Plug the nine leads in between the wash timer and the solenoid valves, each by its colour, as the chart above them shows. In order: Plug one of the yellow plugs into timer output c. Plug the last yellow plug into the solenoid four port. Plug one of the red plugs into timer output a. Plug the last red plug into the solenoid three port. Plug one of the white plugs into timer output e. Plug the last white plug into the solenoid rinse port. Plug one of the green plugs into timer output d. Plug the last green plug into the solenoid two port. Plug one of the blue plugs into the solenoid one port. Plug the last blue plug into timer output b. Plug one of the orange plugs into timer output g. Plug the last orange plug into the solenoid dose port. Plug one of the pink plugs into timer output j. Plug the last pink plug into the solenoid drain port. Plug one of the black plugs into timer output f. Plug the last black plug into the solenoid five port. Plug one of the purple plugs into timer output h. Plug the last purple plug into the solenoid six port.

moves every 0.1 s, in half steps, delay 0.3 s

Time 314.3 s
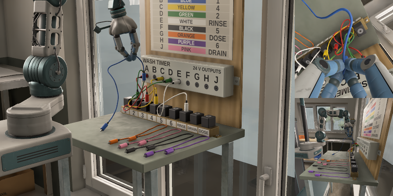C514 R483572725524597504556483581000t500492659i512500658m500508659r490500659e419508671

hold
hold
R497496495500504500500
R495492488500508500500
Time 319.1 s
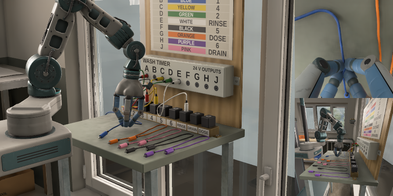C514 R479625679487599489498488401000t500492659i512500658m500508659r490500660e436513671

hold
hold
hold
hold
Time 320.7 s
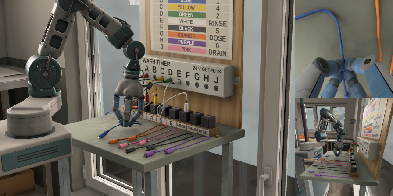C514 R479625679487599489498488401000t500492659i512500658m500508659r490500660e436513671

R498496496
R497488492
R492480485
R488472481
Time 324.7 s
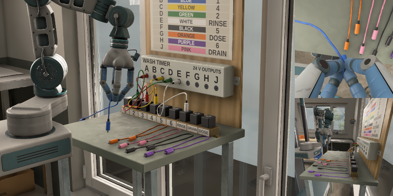C514 R472594648490599487515488402000t500492659i512500658m500508659r490500659e412508661

hold
hold
hold
hold
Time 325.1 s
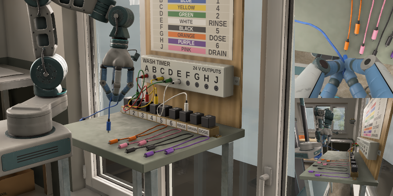C514 R472594648490599487515488402000t500492659i512500658m500508659r490500659e412508661

hold
hold
hold
hold
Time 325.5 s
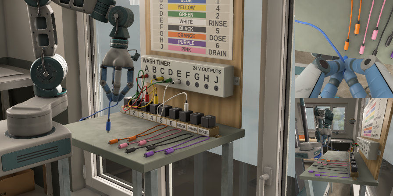C514 R472594648490599487515488402000t500492659i512500658m500508659r490500659e412508661

hold
hold
hold
hold
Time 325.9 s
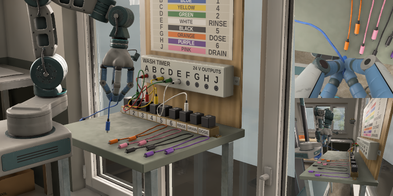C514 R472594648490599487515488402000t500492659i512500658m500508659r490500659e412508661

hold
hold
hold
hold
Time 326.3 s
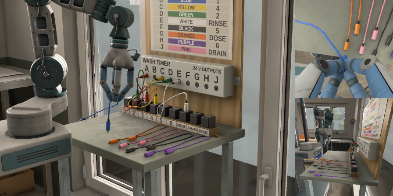C514 R472594648490599487515488402000t500492659i512500658m500508659r490500659e412508661

hold
hold
hold
hold
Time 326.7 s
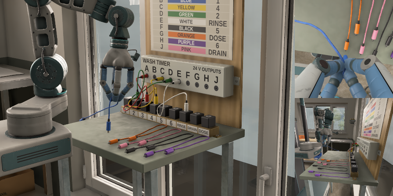C514 R472594648490599487515488402000t500492659i512500658m500508659r490500659e412508661

hold
hold
hold
hold
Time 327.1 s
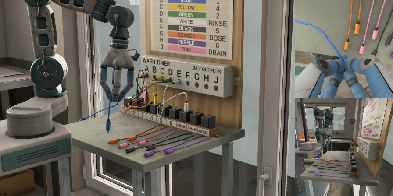C514 R472594648490599487515488402000t500492659i512500658m500508659r490500659e412508661

hold
Re501502490
Re499504480
Re499508475
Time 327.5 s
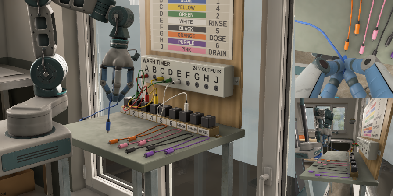C514 R472594648490599487515488402000t500492659i512500658m500508659r490500659e412508661

Re498510472
Re500510467
Re501510463
Re501510460
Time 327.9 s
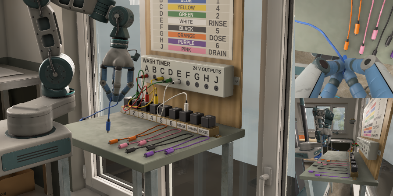C514 R472594648490599487515488402000t500492659i512500658m500508659r490500659e411509658

Re503512457
Re505512453
Re507512450
Re510510447
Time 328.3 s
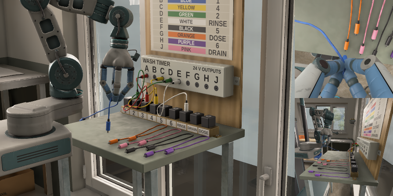C514 R472594648490599486515488402000t500492659i512500658m500508659r490500659e411511651

Re513510447
Re516510447
Re517508445
Re520506445
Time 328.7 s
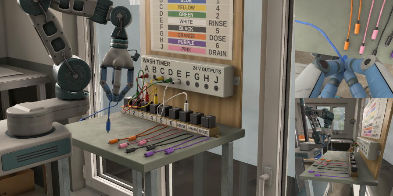C514 R472594648490599486515488402000t500492659i512500658m500508659r490500659e412513640

Re523506448
Re523504451
Re526502453
Re527500455
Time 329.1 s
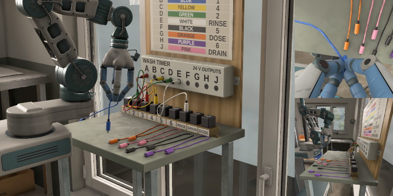C514 R472594648490599486515488402000t500492659i512500658m500508659r490500659e416515629

R501500501e533498449
Re533496454
Re529494462
Re529492464
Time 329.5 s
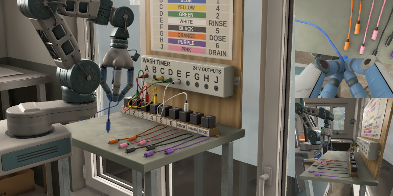C514 R472594648490599486515488402000t500492659i512500658m500508659r490500659e420515619

Re529490467
R501496499e526492475
R500492500e515496484
R503484500500502500500e507498493
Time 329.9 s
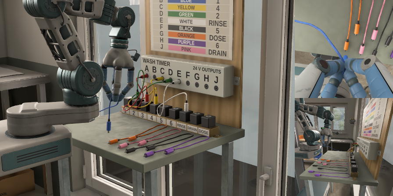C514 R473594648490599486515488402000t500492659i512500658m500508659r490500659e427514610

R504476498
R507470498500504500500
R507466498
R507464498500504500500
